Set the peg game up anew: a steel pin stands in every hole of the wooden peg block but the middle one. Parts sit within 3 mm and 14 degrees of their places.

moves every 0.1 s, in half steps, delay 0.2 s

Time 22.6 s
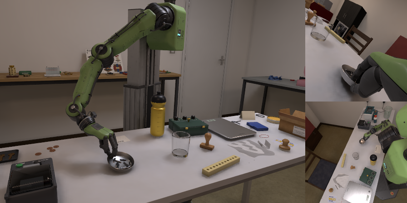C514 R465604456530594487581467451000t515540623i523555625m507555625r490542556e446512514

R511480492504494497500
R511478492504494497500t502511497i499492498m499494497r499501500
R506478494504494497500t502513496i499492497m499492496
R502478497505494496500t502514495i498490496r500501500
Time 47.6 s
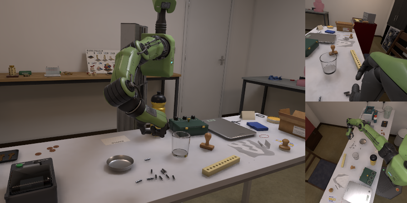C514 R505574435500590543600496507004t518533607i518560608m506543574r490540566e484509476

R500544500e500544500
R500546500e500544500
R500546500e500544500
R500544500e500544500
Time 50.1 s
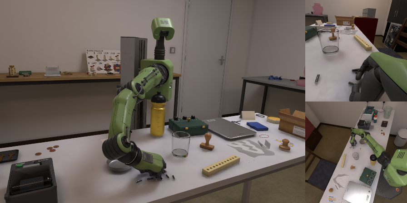C514 R505613440505586551600492504004t518533607i518560608m506543574r490540566e482547477

hold
R501506503
hold
hold
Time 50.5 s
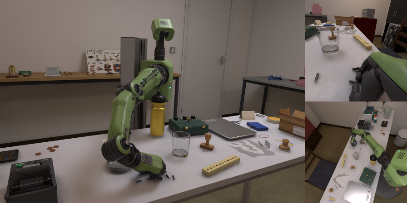C514 R505614441506586551600491503003t518534606i518560608m506543574r490540566e481549477

Rt499504501i500496500
Ri500495500
Ri500495500
Rt500502500i501495500
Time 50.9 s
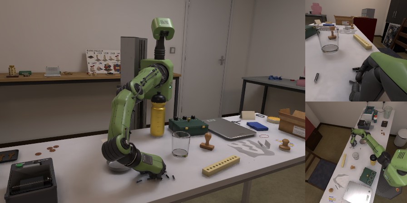C514 R505614441506586550600491503000t518536606i518558608m506543574r490540566e481548477

Ri501495499
Rt499497500i500499499
Rt499499499i500498498m500500499r500500499
Rt500502498i501497497m500500497r500500497
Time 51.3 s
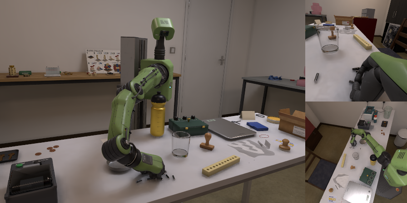C514 R505614441506586550600491503000t518538606i519554609m506543574r490540566e481548477

Ri501497499
Rt500503499m500500497r500500497
R499504502m500500497r500500497
Ri500496498m500500497
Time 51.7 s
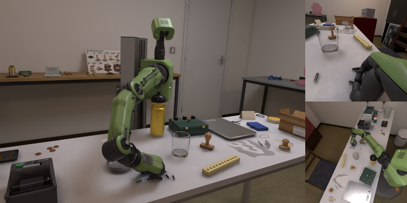C514 R505614441506586550600491503000t518537605i519554608m506543572r490540563e481548477

Rm500500497r500501497
hold
Rm500500497
Rr500501499
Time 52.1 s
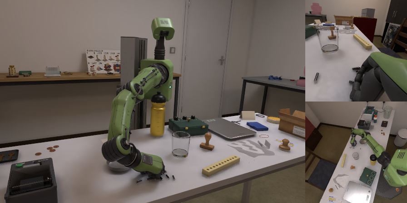C514 R505614441506586550600491503000t518537605i519554608m506543568r490541559e481548477

hold
Rm500501499r500501499
hold
hold
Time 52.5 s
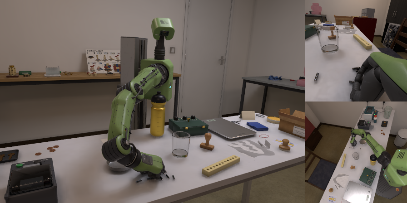C514 R505614441506586551600491503000t518537605i519554608m506543565r490542558e481548477

hold
R500496500
R502486501503498499500
R513480501500494496500
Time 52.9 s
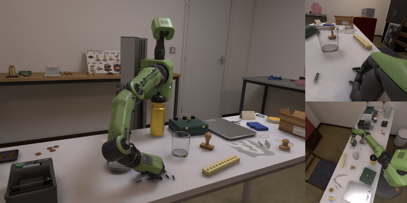C514 R505614441506586551600491503000t518537605i519554608m506544565r490542557e481548477

R529476502497488489500t500501500i500498499m500500501r500500501
R555478503490480481500m500500502r500499502
R582478505485474473500
R595478510479470468500t500502499m500500502r500499502
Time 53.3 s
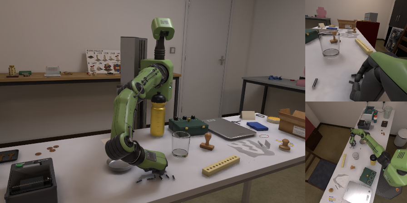C514 R509610441508586550599486509000t518536606i519553608m506544565r490542558e482547477

R599478516478468465500
R597480522477468464500
R597480527475468463500t500503499i500497499
R595482530473470462500r500501499
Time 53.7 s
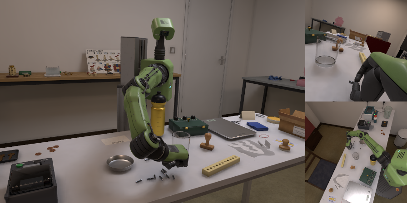C514 R530606443518590540588467535000t518537606i519553608m507544567r490541560e487543475

R592484535470470463500t501504499i501496498m500500499
R590484536468472464500m500500498r500501498
R586486534468474464500i501495497
R580488533465478464500t500504498m500500498
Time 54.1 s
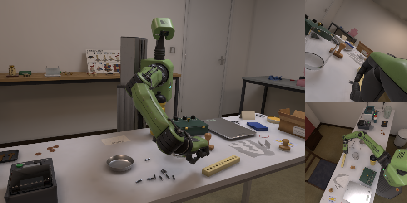C514 R551602449535590527565456561000t518537606i519553608m507544567r490542559e490539474

R577490531462480465500
R573492529460482464500
R571496528460486464500
R567500528460488464500
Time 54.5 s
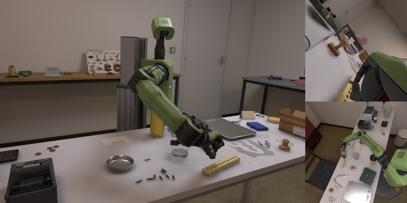C514 R567599455552584513545460580000t518537607i519553608m507544565r490542558e492535474

R563500531458490465500
R559500533458492465500
R554498535460492469500
R541498530468494475500
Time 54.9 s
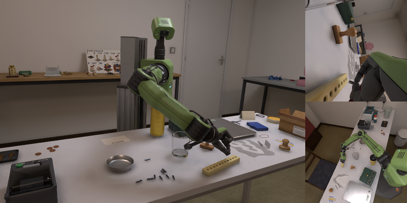C514 R585598462574567493527481594000t518537607i519553608m507544564r490542558e492535474

R529498523477496480500
R514500512488500489500i501496498
Rt500503498i500497498m500500501
R500498500500500500500m500500502r500499501
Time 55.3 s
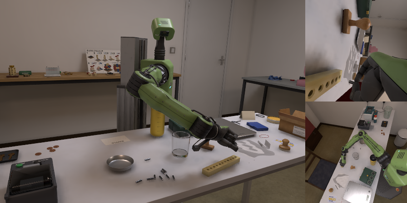C514 R593597467585550483521497598000t518537607i519553608m507544564r490542558e490537474

Rm500500503r500499502
R499502502
R500514504500504500500
R501524507498508499500
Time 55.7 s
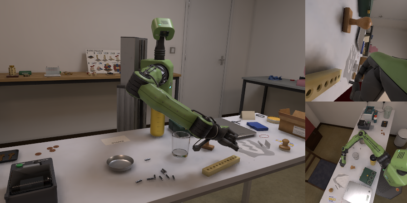C514 R593597467585550482521498598000t518537606i519553608m507544567r490541559e490538475

R501526507497510501500
R500524504497512501500
R499520502500510500500
R499514502500508500500
